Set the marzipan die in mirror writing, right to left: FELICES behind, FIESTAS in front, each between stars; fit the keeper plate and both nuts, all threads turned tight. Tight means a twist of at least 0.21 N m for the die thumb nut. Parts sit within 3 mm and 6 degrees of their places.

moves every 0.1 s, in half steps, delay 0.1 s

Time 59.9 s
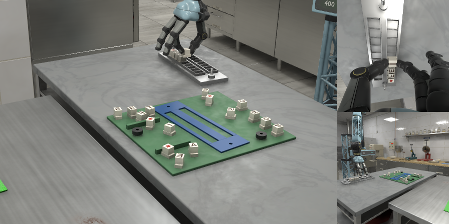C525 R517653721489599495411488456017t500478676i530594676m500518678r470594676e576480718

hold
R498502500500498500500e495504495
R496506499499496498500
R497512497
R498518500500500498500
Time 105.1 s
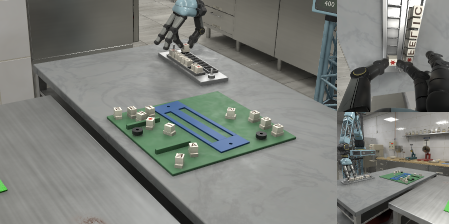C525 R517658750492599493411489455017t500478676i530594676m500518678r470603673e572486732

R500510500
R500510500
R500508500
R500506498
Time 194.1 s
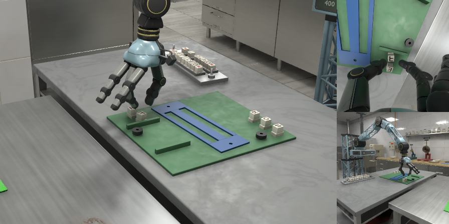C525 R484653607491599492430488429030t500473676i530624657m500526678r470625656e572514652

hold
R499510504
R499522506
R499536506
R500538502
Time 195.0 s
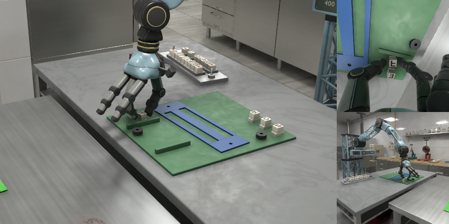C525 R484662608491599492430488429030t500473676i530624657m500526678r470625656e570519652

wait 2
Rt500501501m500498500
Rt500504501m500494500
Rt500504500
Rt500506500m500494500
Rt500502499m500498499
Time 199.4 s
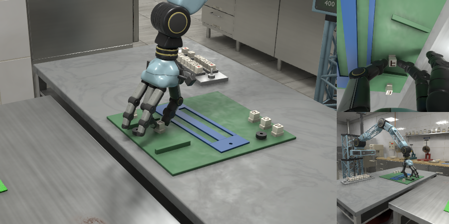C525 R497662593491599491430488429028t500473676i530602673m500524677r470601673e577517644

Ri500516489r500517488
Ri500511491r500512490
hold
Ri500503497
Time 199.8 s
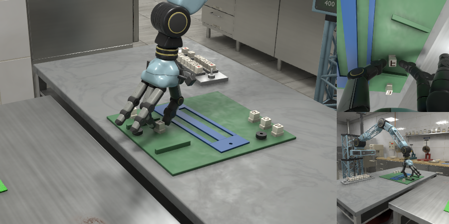C525 R497662593491599491430488429030t500472676i530622659m500526677r470618663e577517644

R500498500i500502498r500505496
R500492500
R500486500
R500480500r500504496
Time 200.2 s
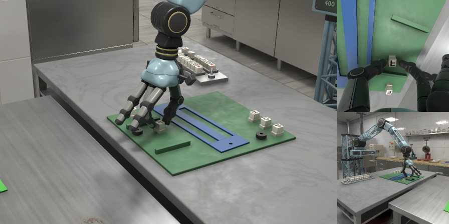C525 R497661593491599491430488429030t500472676i530624657m500526677r470621660e578516644

R500474500e511486499
R500472500
R502478500500506500500r500504496
R500490500500516500500r500503497
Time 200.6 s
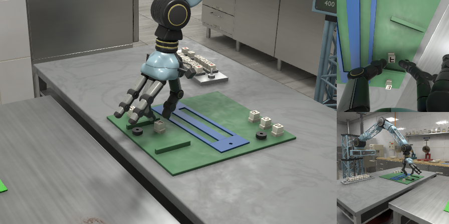C525 R497656593491599491430487430030t500472676i530624657m500526677r470621661e580513644

R500496500500532500500
R500498498500552500500
R502496499500568498500r500503497
R500496498500576498500
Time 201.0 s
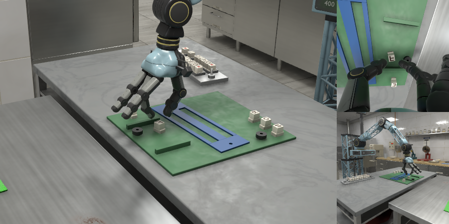C525 R497655593489599494412487454030t500472676i530624657m500526677r470620661e585514638

R500498500502582500500r500503497
R500498500502584500500r500503497
R500496498502584500500r500503497
R499498498502582500500r500503497
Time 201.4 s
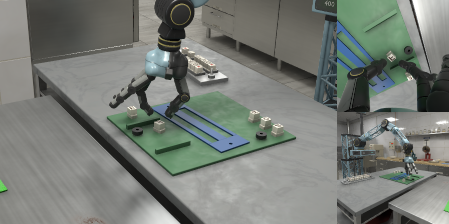C525 R497654593488599501402488514030t500472676i530624657m500526677r470618663e593519628

R500498498500576500500
R500498498500568500500
R500498502500552500500
R498500500502528500500r500506495
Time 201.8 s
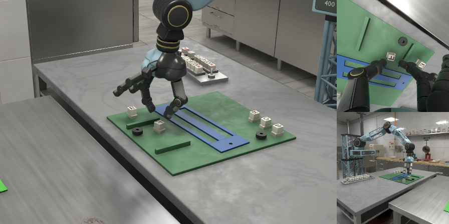C525 R497653593491599507423488563030t500472676i530624657m500526677r470616665e596525622

R500500500502512500500
R500498500
Rr500505496
Rr500505496
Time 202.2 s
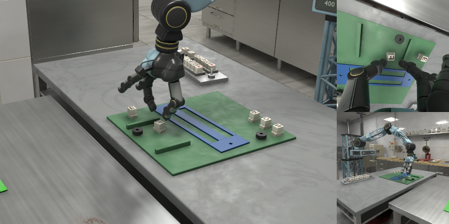C525 R497653593491599509430488570030t500472676i530624657m500526677r470618663e597526621

Rr500505496
R500506500r500504496
R500516498r500503497
R500528498
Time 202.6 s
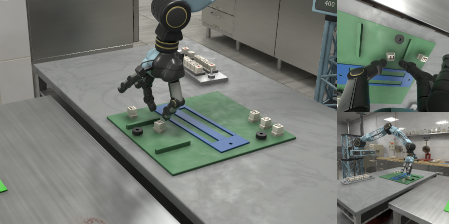C525 R497654593491599509429488570030t500472676i530624657m500526677r470623659e596527621

R500538498500498500500e496524493
R500536500e495522495
R500522500e497514497
R501510502e500506498
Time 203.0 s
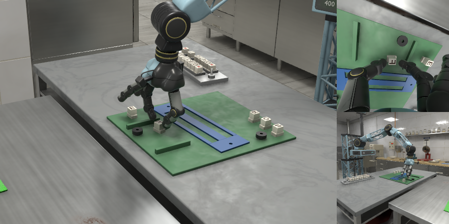C525 R497661593491599509429488569030t500472676i530624657m500526677r470624657e595531620

Re500502498
hold
hold
Rt500503500m500498500
Rt500504500m500496500
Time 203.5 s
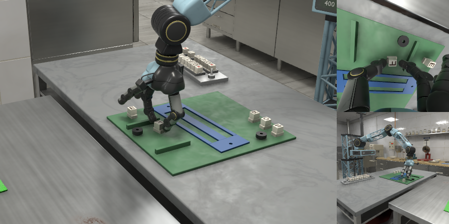C525 R497662593491599509429488569030t500473676i530624657m500525677r470625657e595531620

Rt500504500
Rt500504500m500496500
Rt500504500m500497500
Rm500497500
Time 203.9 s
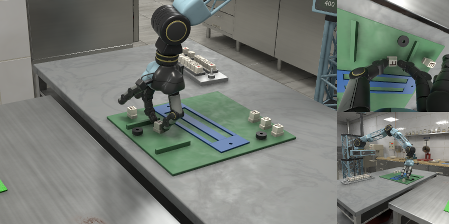C525 R497662593491599509429488569020t500477676i530624657m500521678r470625657e595531620

Rt500506498i500498502m500491497r500498502
Rt500514494i500494505m500477491r500493506
Rt500522490i500493506m500467483
Rt500520491i500492506m500470486r500492506
Rt500520492i500492506r500492506
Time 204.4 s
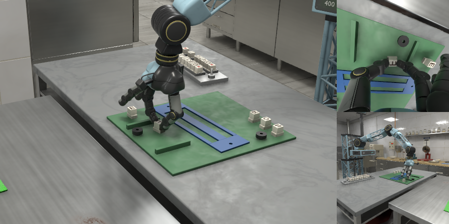C525 R497662593491599509429488569016t500479675i530619662m500518677r470619662e595531620

Ri500492506m500472487r500492506
Rt500519492i500492505r500492505
Ri500492505m500473488r500492505
R500490500t500518493i500492505r500492505
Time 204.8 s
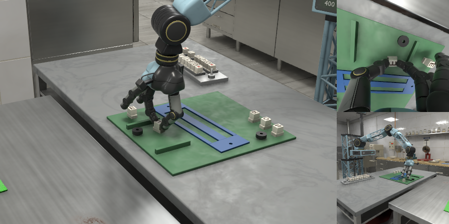C525 R497662593491599509429488569016t500479675i530609668m500518677r470609669e595531620

R500474500i500492505r500492505
R502446509498496500500i500492505r500492505
R504414526500492500500i500492504m500474489r500494503
R507414555500486500500
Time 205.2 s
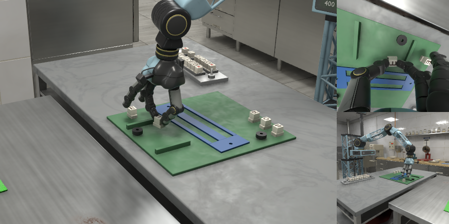C525 R497654594491599508427488568016t500479675i530600674m500518677r470600674e597522622

R512450592500480500500t500517493
R516484617500476498500i500498501m500475489r500498500
R516496626500474498500r500498501
R518498624500472500500t500516494m500476490r500498501
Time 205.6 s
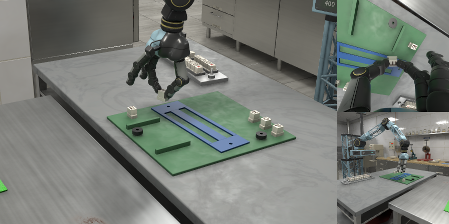C525 R500645615490599506418488556016t500480675i530596676m500519677r470596676e597505634

R518500624502472500500e484442562
R518500624502470500500e481446567
R518500624500468498500e474448578
R516498626500468498500e472450588
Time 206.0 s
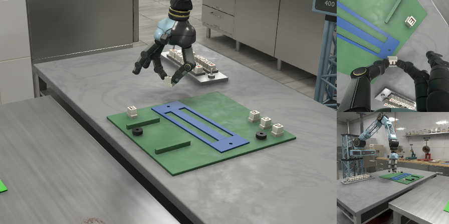C525 R504645641488599504407487535016t500479675i530595676m500519677r470595676e593492649

R515498626502466499500
R516498622502466500500t500515494m500477490
R518498616500468500500
R517498614500470498500
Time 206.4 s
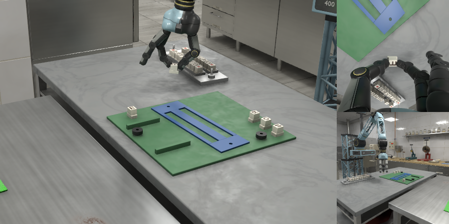C525 R508645668487599501401487511016t500479675i530595676m500519677r470595676e587483670

R514500609500472498500e479476590
R515500605500474498500e484482579
R514500607500474500500e488486565
R515500611500472500500e490490557
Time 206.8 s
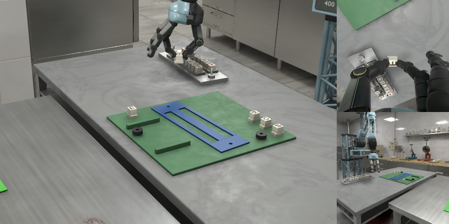C525 R512644691488599499401488489016t500479675i530595676m500519677r470595676e583479688

R515500613500474498500e489494551
R515500611500476498500e491494562
R514498609500476500500e490492580
R515498611500478500500e493492591
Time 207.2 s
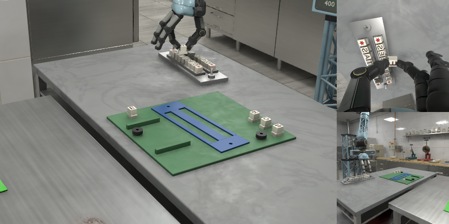C525 R515645715488599496405488470016t500479675i530595676m500519677r470595676e581477703

R515502611500480500500e493496591
R515508605500482500500e493502585
R513514588500486500500
R508528558
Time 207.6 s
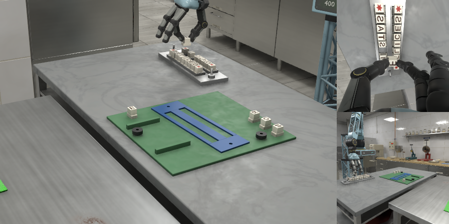C525 R519646738489599494411488457016t500479675i530595676m500519677r470595676e580477721

R505536530
R501528511
R501514504
hold
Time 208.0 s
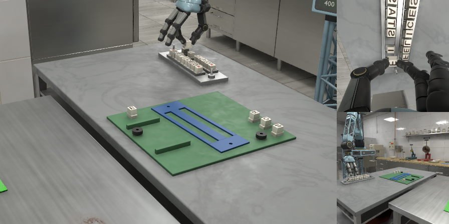C525 R519652744489599494411488455016t500479675i530595676m500519677r470595676e576481726

R500500498
R500500498
R500500500500498500500
hold
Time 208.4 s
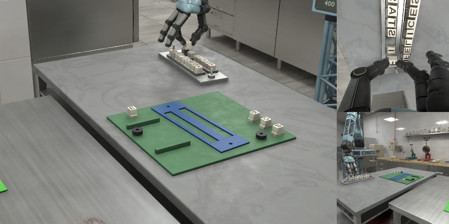C525 R520652744489599494411488455016t500479675i530595676m500519677r470595676e576481726

hold
hold
R503502497503500497500
R505506497503500495500
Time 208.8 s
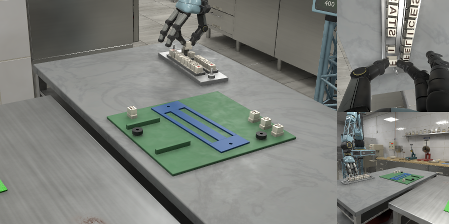C525 R520652744489599494412488455016t500479675i530595676m500519677r470595676e576481725

R505512497503500495500
R502516500
R500520502
R500518502
